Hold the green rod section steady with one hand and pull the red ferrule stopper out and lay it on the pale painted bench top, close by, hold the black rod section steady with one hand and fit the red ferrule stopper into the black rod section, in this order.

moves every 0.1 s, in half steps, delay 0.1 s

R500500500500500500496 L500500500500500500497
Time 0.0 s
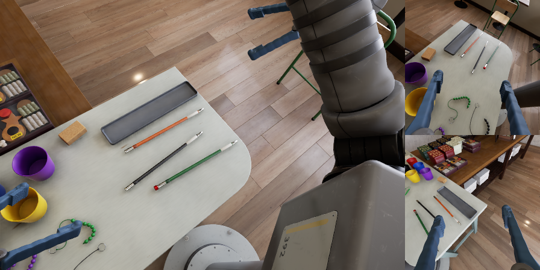C562 R548622386422561511506490599124e535539349 L445639274546565561585488448124e445616159

R495504493500498500500 L503502503
R489512482500496500485 L507506504500502500488
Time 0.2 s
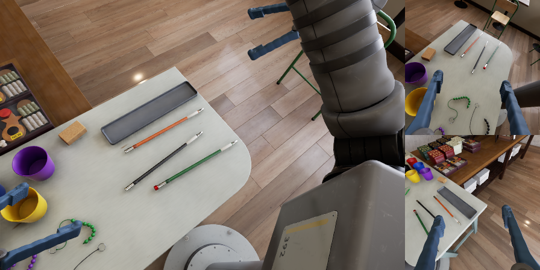C562 R548622385422561510506490599124e535539349 L445639274546565561585488448121e445616159

R479528460497490500500 L519516509501506501500
R465546437497482500487 L531526517503510500488
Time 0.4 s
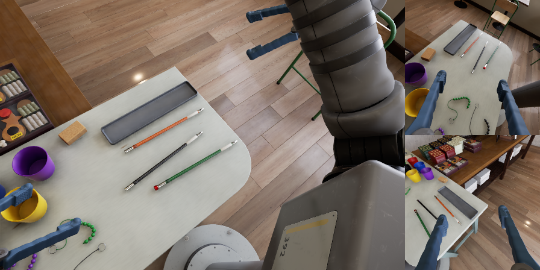C562 R547624383422561509504490599109e534539348 L446639275547565560584488447112e445616160

R454560416496476502500 L545536524504514501500
R448568405496474502488e476520494 L556544531504518501487
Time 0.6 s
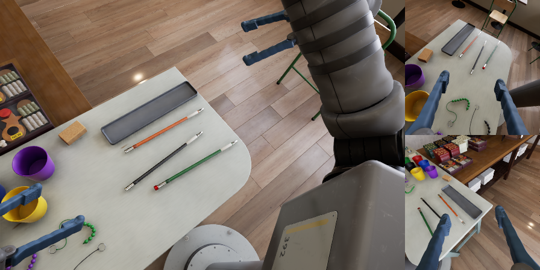C562 R543628377421561504498491600098e532541348 L449642276549564559582489444100e445618161

R445570400494472500500e471524493 L561550533506518503500
R446570398494472500488 L564552536507520501487
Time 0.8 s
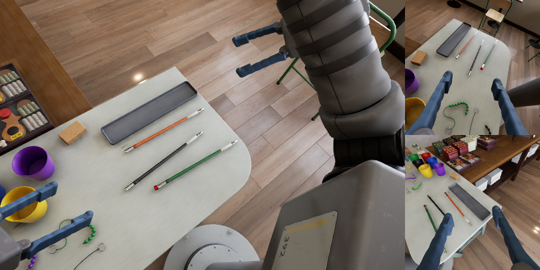C562 R539634369421561497491493599086e530542348 L454646279552564557579490440087e445620164

R445572397494472500500 L564554536507520501500
R445572397494472500489 L567554536507520501487
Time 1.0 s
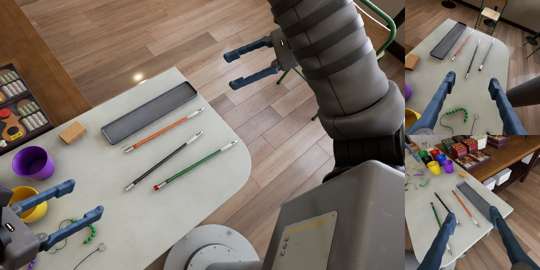C562 R534640361421560490483494598074e527545347 L459650282555563556576492435074e446623166

R446572398494472500500 L567554536506520503500
R446572398494470500488 L567554536506520503488
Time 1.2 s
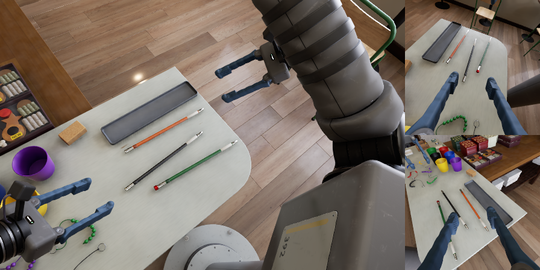C562 R530646353422560483475495597063e523550346 L465655285557562554572493431061e447626170

R446572398494470500500e448556475 L567554536506520503500
R446572398496472502485 L564554536507520501487
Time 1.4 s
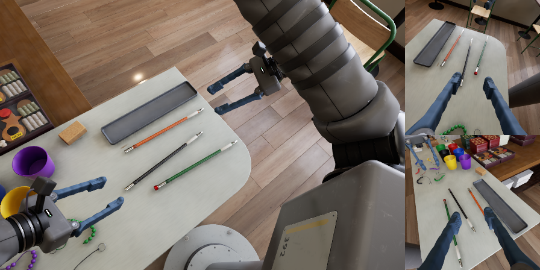C562 R526652344423560475467497594051e518554344 L470659288560562551568495427049e447629173

R446570398496472502500 L564554536507520501500
R447572397496474502500 L564554533507518501500
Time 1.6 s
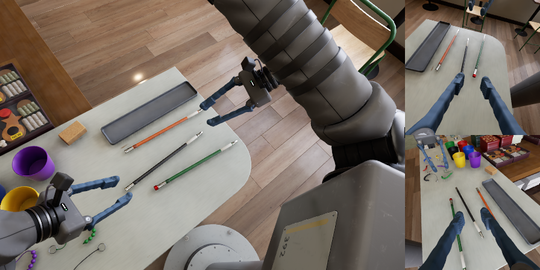C562 R521658336425559469460497592036e514559341 L475663291563561549563496423036e448631177

R449572404496476499500 L560554532506516503500
R452570409496480499500 L556552531504512501500
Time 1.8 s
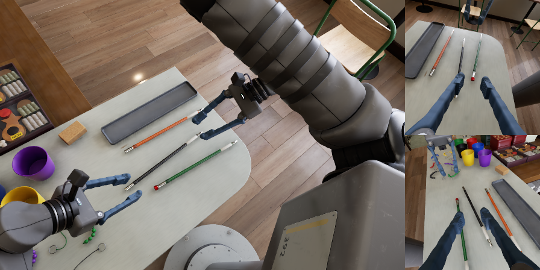C562 R517663328428558463453498588036e509565337 L480668294565560547560498420036e450634181

R456566418497484500500e450562439 L550550528503510503500
R459564423497488500500e454564435 L545546524501506501500
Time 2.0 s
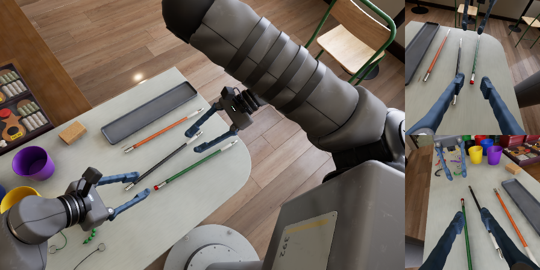C562 R513669321430558458449500586036e504571332 L485672296566560545557499418036e451636184

R465558434500492500500e453568426 L537538519501504501500
R473546446500494500500e456566420 L528530514501504501500
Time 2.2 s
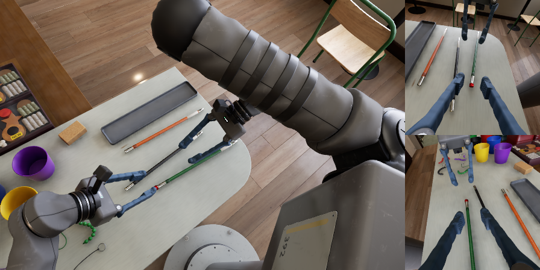C562 R510674315431557456446500584036e501576326 L488676298567560544556499417036e452638186

R482530466e469550435 L516518509
R490516481
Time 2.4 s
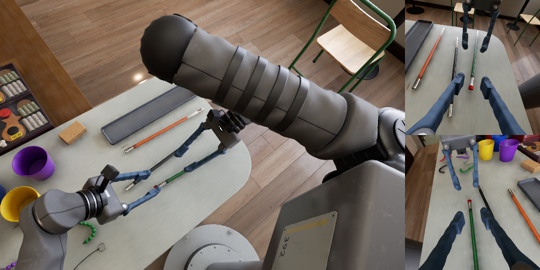C562 R508677311432557455445500584036e497581320 L490678299567560544555500416036e453639187

hold
hold
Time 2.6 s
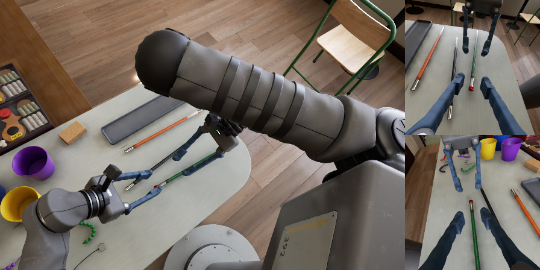C562 R508678310431557455445500584036e497582318 L490678299567560544555500416036e453639187

hold
R500502500 L500502500500500500497
R499510499 L501510501
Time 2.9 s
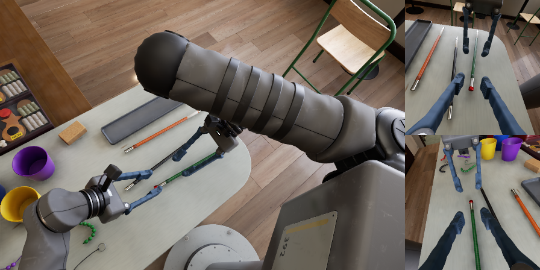C562 R508678310431557455445500584036e497582318 L490678299567560544555500416036e453639187

R496520496500500500494e493528483 L506522503500500500493
R494540492e488554468 L514540505
